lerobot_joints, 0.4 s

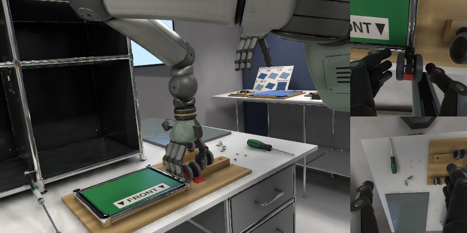R joints -38 146 63 115 -76 39 76, 455 -169 346, 0 0 -100, 0 100 0, 126, tips 0 -75 145, 23 74 147, 0 74 147, -23 74 147. L joints 107 38 -122 122 -65 0 -100, 433 188 80, 1 1 -100, -1 -100 -1, 62, tips 0 41 145, 23 -39 147, 0 -39 147, -23 -39 147. Torso joints 827. Base. Camera -124 651 371, 78 -60 -19, -62 -78 -9
{"right_j1.pos": -38.5, "right_j2.pos": 146.4, "right_j3.pos": 62.7, "right_j4.pos": 114.8, "right_j5.pos": -76.2, "right_j6.pos": 39.3, "right_j7.pos": 75.8, "right_grip.pos": 100, "right_thumb_x.pos": 0.0, "right_thumb_y.pos": -75.3, "right_thumb_z.pos": 145.1, "right_index_x.pos": 23.0, "right_index_y.pos": 73.6, "right_index_z.pos": 146.7, "right_middle_x.pos": 0.0, "right_middle_y.pos": 73.6, "right_middle_z.pos": 146.7, "right_ring_x.pos": -23.0, "right_ring_y.pos": 73.6, "right_ring_z.pos": 146.7, "left_j1.pos": 106.8, "left_j2.pos": 38.5, "left_j3.pos": -122.0, "left_j4.pos": 121.9, "left_j5.pos": -65.3, "left_j6.pos": -0.4, "left_j7.pos": -100.5, "left_grip.pos": 49, "left_thumb_x.pos": 0.0, "left_thumb_y.pos": 40.7, "left_thumb_z.pos": 145.0, "left_index_x.pos": 23.0, "left_index_y.pos": -38.8, "left_index_z.pos": 147.2, "left_middle_x.pos": 0.0, "left_middle_y.pos": -38.7, "left_middle_z.pos": 147.0, "left_ring_x.pos": -23.0, "left_ring_y.pos": -38.6, "left_ring_z.pos": 146.9, "t1.pos": 827.4, "forward.pos": 0.0, "left.pos": 0.0, "turn_left.pos": 0.0}

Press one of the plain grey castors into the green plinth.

{"right_j1.pos": -38.5, "right_j2.pos": 146.4, "right_j3.pos": 62.7, "right_j4.pos": 114.9, "right_j5.pos": -76.2, "right_j6.pos": 39.3, "right_j7.pos": 75.8, "right_grip.pos": 100, "right_thumb_x.pos": 0.0, "right_thumb_y.pos": -75.3, "right_thumb_z.pos": 145.1, "right_index_x.pos": 23.0, "right_index_y.pos": 73.6, "right_index_z.pos": 146.8, "right_middle_x.pos": 0.0, "right_middle_y.pos": 73.6, "right_middle_z.pos": 146.8, "right_ring_x.pos": -23.0, "right_ring_y.pos": 73.6, "right_ring_z.pos": 146.8, "left_j1.pos": 110.3, "left_j2.pos": 39.5, "left_j3.pos": -119.9, "left_j4.pos": 123.9, "left_j5.pos": -67.9, "left_j6.pos": 3.2, "left_j7.pos": -99.3, "left_grip.pos": 49, "left_thumb_x.pos": 0.0, "left_thumb_y.pos": 40.2, "left_thumb_z.pos": 144.9, "left_index_x.pos": 23.0, "left_index_y.pos": -39.2, "left_index_z.pos": 147.2, "left_middle_x.pos": 0.0, "left_middle_y.pos": -39.2, "left_middle_z.pos": 147.0, "left_ring_x.pos": -23.0, "left_ring_y.pos": -39.0, "left_ring_z.pos": 146.9, "t1.pos": 827.4, "forward.pos": 0.0, "left.pos": 0.1, "turn_left.pos": 0.0}
